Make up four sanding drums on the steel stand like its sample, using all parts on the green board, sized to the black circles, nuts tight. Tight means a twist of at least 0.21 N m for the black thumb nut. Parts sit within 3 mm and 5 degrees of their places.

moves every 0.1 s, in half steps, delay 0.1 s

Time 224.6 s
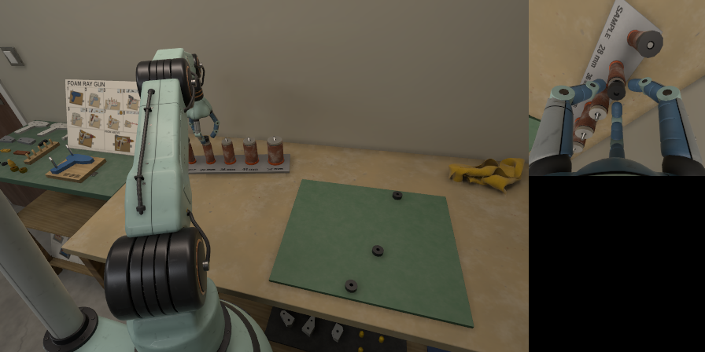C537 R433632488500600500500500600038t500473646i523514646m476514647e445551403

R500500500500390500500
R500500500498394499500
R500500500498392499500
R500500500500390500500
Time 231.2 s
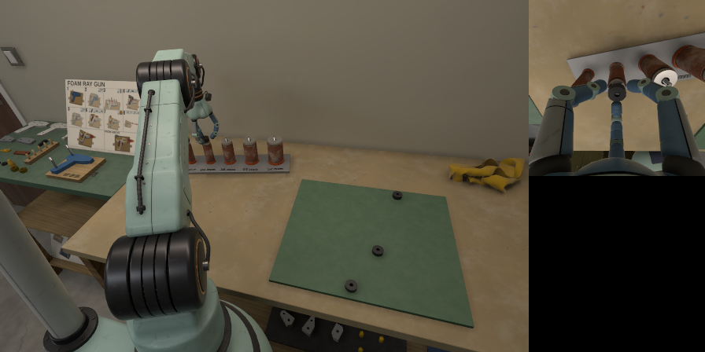C537 R433633488500600500576500435036t500474646i523513646m477513646e445552404

R500500500500392500500t500499501
R500500500500392500500
R500500500500390500500
R501500498498392499500
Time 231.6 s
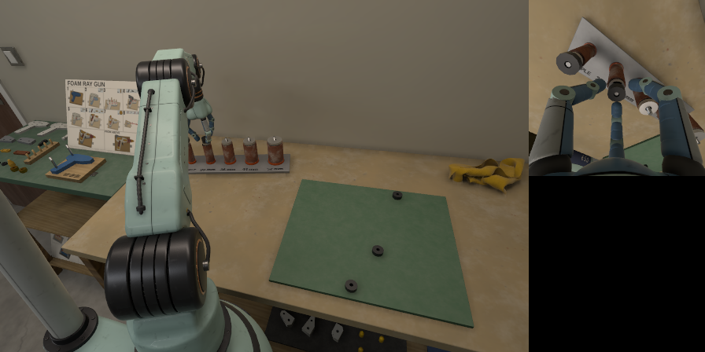C537 R433633488500600500599500512039t500473647i524514647m476513646e445551403

R500500500498390499500
R500500500500390500500
R500500500500392500500
R500498500500392500500
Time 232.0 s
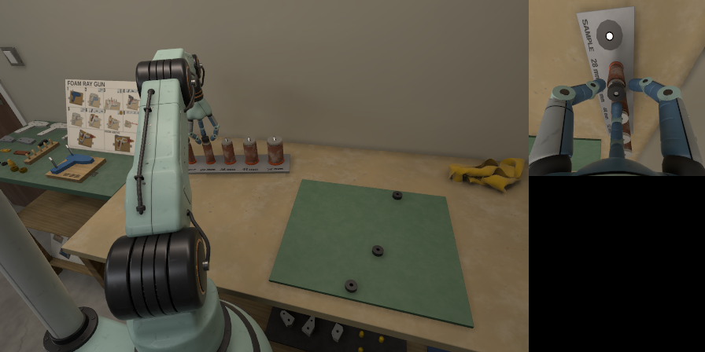C537 R433633488500600500558500582039t500473647i524514647m476513646e445551403

R500500500498392499500
R502500501498390499500
R500502500500390500500
R500500500500392500500
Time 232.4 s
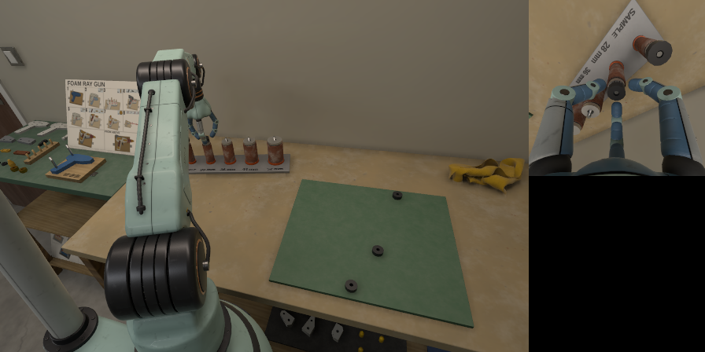C537 R433633488500600500479500598039t500473647i524514647m476513646e445552403

R500498500501392498500
R500500500499392497500
R500500500498390499500
R500502500498392499500
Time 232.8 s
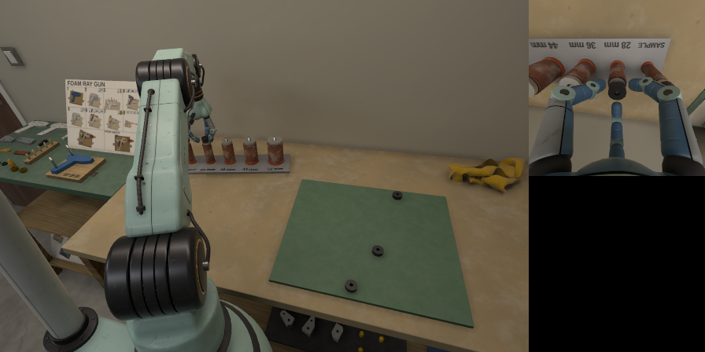C537 R433633488500600500414500551039t500473647i524514647m476513646e445551403

R500500500500390500500
R498498499500392500500
R500500500500392500500
R500500500498392499500
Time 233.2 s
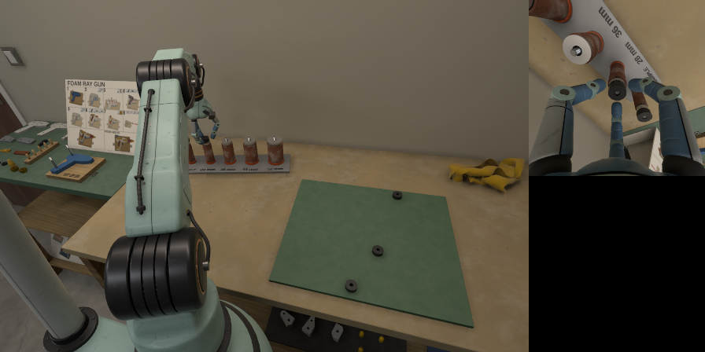C537 R433633488500600500404500470039t500473647i524514647m476513646e445551403

R500500500498392499500
R500500500500390500500
R500500500500392500500
R500500500501398498500
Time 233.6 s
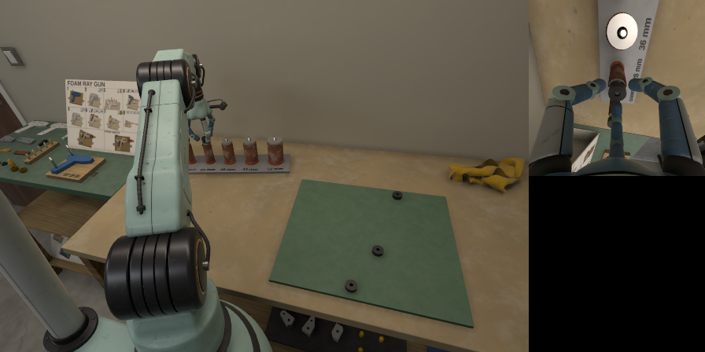C537 R433633488500600500457500410039t500473647i524514647m476513646e445552404

R500500500500436500500
hold
R500500500500498500500
hold
